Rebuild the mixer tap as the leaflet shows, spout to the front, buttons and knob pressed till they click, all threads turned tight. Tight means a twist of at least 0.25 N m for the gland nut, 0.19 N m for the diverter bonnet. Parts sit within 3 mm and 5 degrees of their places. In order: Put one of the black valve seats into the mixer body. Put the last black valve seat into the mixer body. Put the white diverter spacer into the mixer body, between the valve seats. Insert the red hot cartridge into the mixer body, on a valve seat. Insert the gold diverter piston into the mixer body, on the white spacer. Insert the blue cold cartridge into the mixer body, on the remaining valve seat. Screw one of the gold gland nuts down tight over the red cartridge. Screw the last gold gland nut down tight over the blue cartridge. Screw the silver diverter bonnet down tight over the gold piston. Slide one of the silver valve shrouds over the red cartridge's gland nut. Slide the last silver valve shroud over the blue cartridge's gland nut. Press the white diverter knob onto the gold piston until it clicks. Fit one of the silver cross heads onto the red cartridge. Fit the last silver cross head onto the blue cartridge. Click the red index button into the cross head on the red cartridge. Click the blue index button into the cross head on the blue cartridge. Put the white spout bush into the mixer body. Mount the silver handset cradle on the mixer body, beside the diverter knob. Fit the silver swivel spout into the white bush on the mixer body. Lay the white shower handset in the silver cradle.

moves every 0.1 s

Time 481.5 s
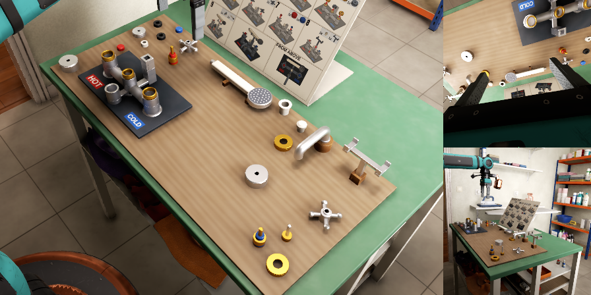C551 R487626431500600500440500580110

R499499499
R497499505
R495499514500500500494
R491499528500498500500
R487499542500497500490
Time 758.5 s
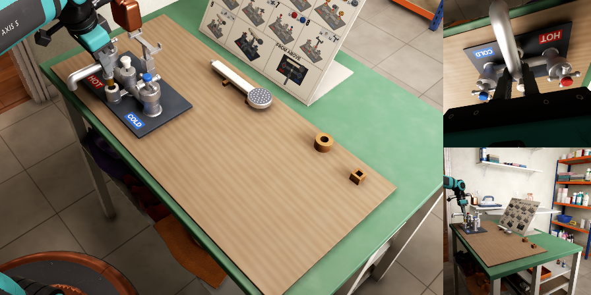C551 R441665443514598512435500576020

R500505500
R500506500
R500506499
R500506499
R500506498
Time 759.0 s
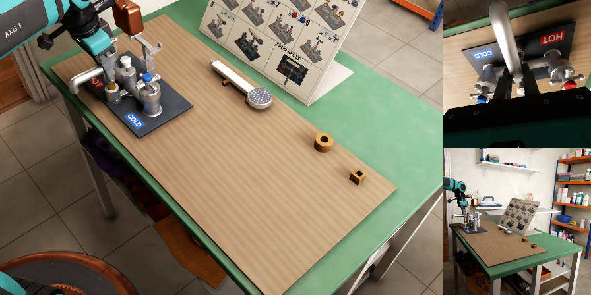C551 R442668443514598511435501576020

R499506499
R500506499
R499505499
R500505499
R499506499
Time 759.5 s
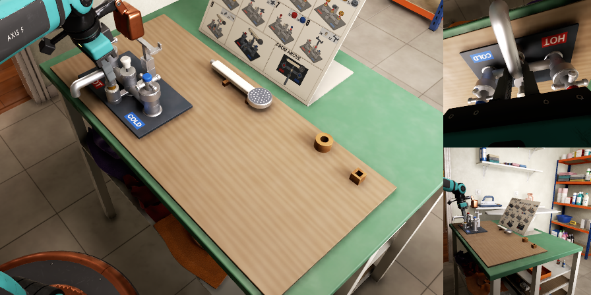C551 R441671443514598511435501576020

R500506499
R499505499
R500504499
hold
R500501499
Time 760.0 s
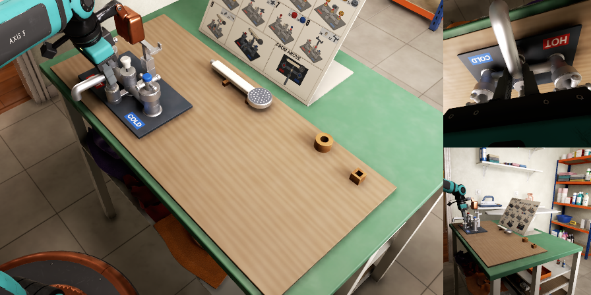C551 R441673443514598511435501576020

R500500499500500500512
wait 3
R499499499
hold
hold
R499489499
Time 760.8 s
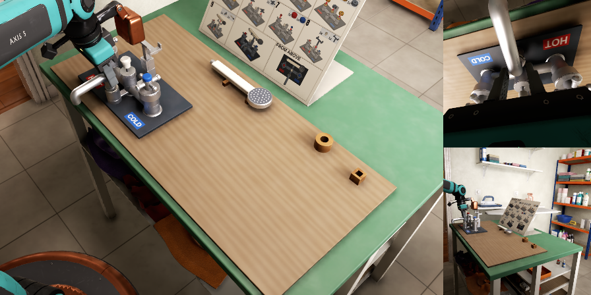C551 R441674443514598511435501576032

R500477499
R504460500500498500500
R510451501500496500500
R523451503500491500500
R534459505499485499503
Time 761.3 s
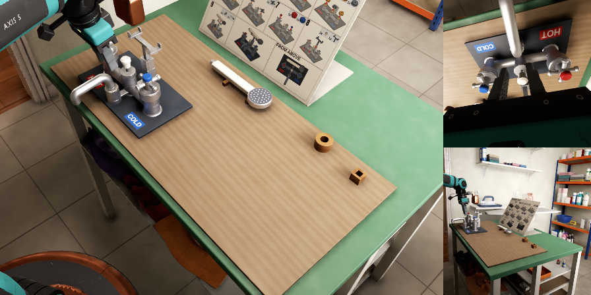C551 R444660444513598511432501573032

R542470506498480499500
R544480506497477498500
R544487506498476498500
R544492506498476498500
R544495506498476499500
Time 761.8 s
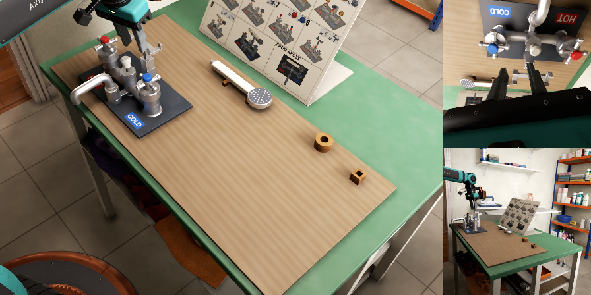C551 R462651446511599512413504549035

R545497506497476499500
R545500506497476499500
R545500506497475499503
R545502506497475499500
R544502506497475499500
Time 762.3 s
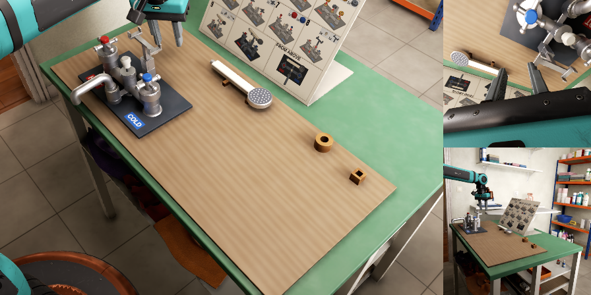C551 R480651449508599512402506516038

R544504506496476499500
R544505506496476499500
R544507506496476500500
R543510505496476500503
R543513505496476500500
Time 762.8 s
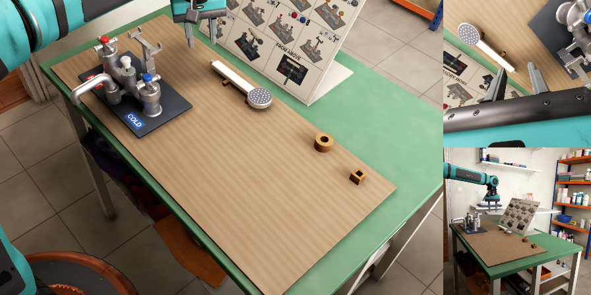C551 R498654452504600508402506482041

R541516505496476500500
R540519504496476501500
R537524504496476501500
R534530503496476501500
R530537503496477501500
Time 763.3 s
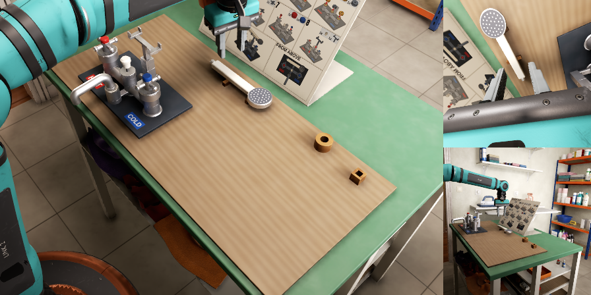C551 R514663454501600504414503449041

R523542502496482500500
R515543501497487500500
R507537500
R502528499
R501516499
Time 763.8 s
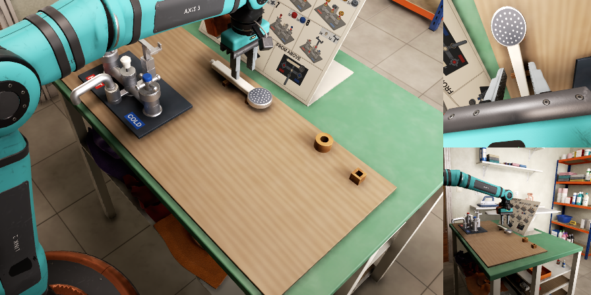C551 R521679454500600500424500434041

R500507499
hold
hold
R499505500
R499512500
R499519499
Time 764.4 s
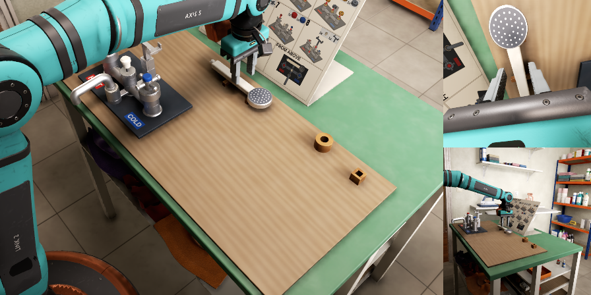C551 R521683454500600500424500435041

R499520499
R499517499
R500512499
R499507499
hold
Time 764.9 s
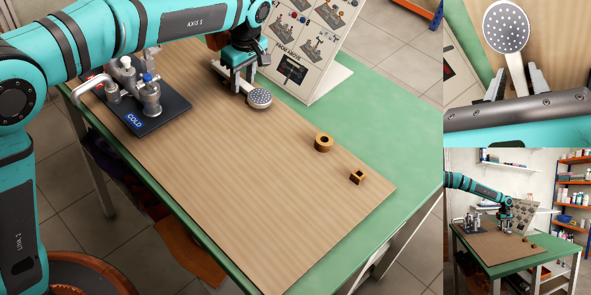C551 R521689454500600500424500435041

hold
hold
R500499499500501500472
hold
hold
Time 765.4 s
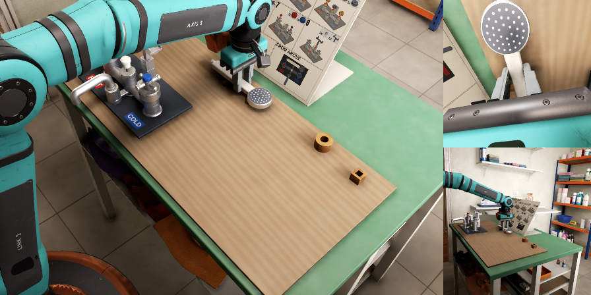C551 R521690454500600500424500435023

hold
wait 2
R500489499
R499478499
R496461500
R491448500
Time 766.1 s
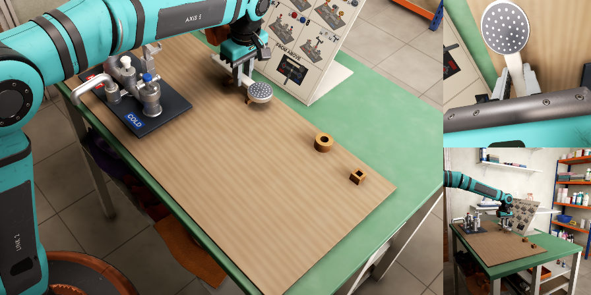C551 R520683454500600500424500435023

R483440500
R475438500
R464443500
R454449501
R445459502
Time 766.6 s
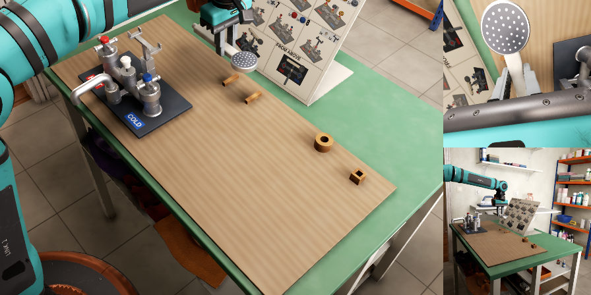C551 R508660455500600500424500435023

R440466502
R436474502
R433481502
R432487502
R434492502
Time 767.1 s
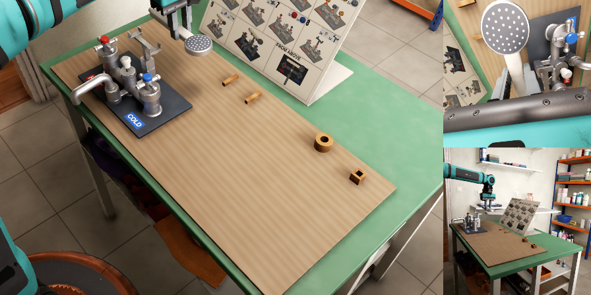C551 R482651457501600500424500435023

R441497502
R450502501
R466506500
R480510500
R491508499
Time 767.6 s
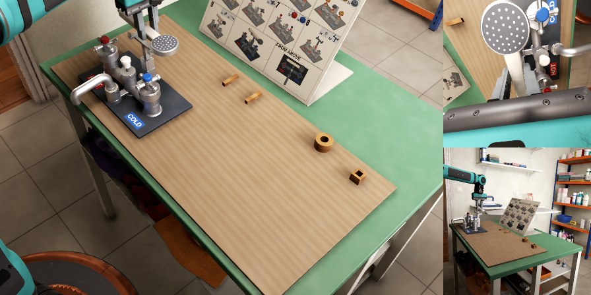C551 R465653458500600500424500435023

hold
hold
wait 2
R500499499
R500501499
R500503499500499500500
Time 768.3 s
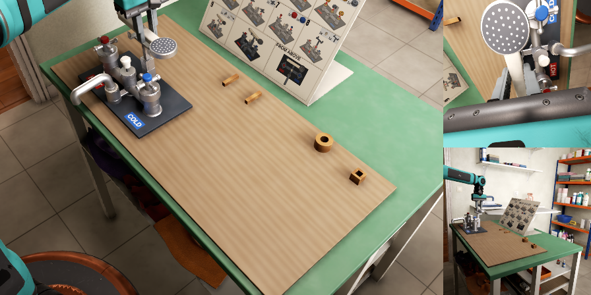C551 R465655458500600500424500435023

R499505499
R499505499
R499506499
R500506499
R500506498
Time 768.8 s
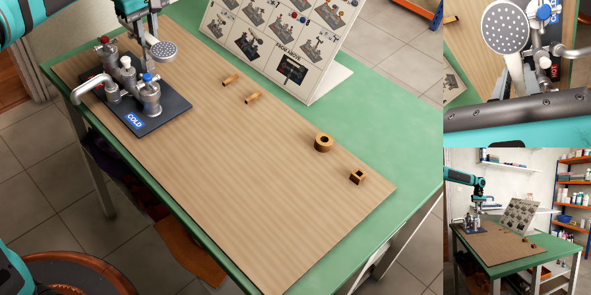C551 R465658458500600500424500435023

R500505498
R500504498
R500503499
hold
R500500499501500500513
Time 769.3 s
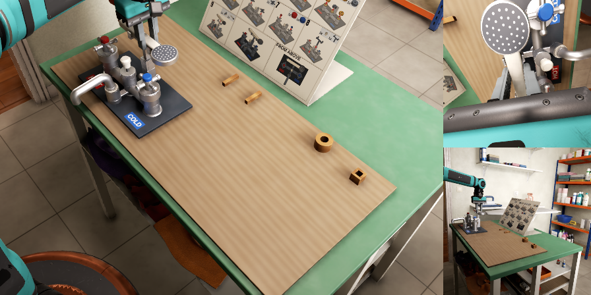C551 R465660458500600500424500435023

hold
hold
hold
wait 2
R499491499
R499481499500500500524
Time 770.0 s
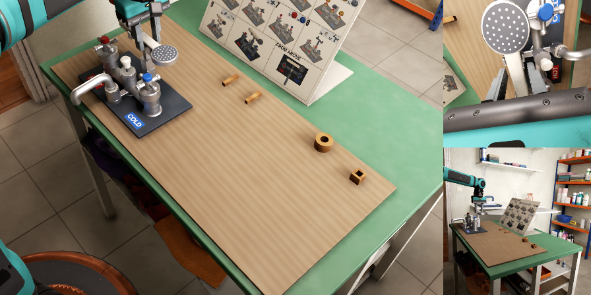C551 R465659458500600500424500435036

R499465499
R500453499
R500444498
R500443498
R500451498
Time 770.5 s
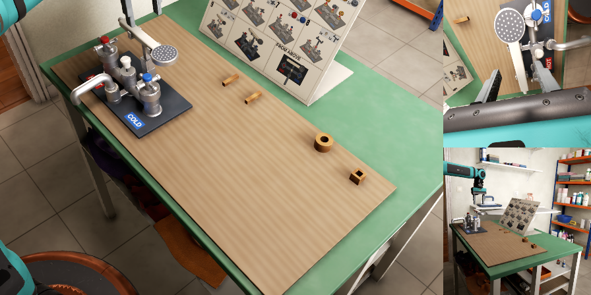C551 R465640458500600500424500435060

R500463499
R500478499
hold
R499495499
hold
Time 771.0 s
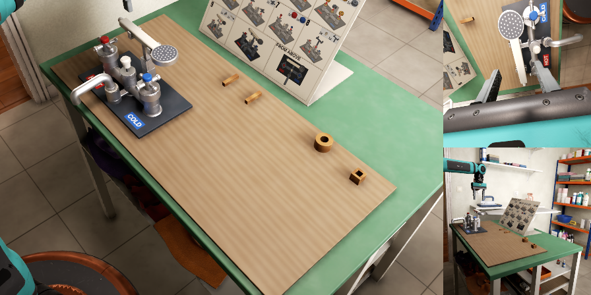C551 R465632458500600500424500435060

hold
R500499498
hold
hold
R500499498
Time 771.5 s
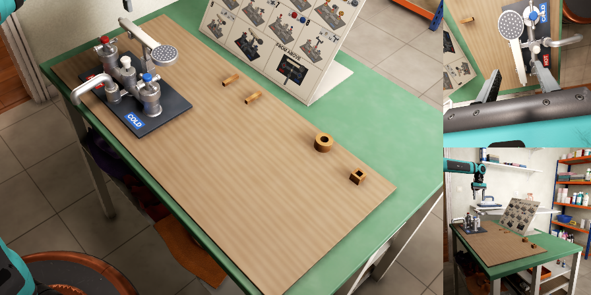C551 R465632458500600500424500435060

R500499498
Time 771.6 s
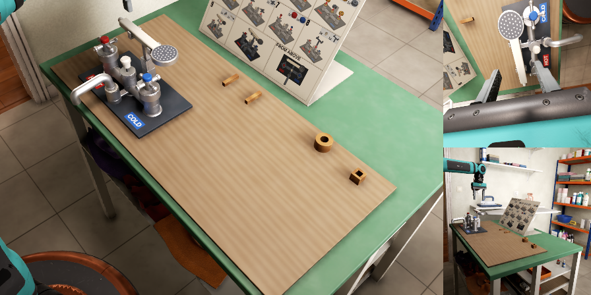C551 R465632458500600500424500435060

hold
hold
hold
hold
hold
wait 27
done
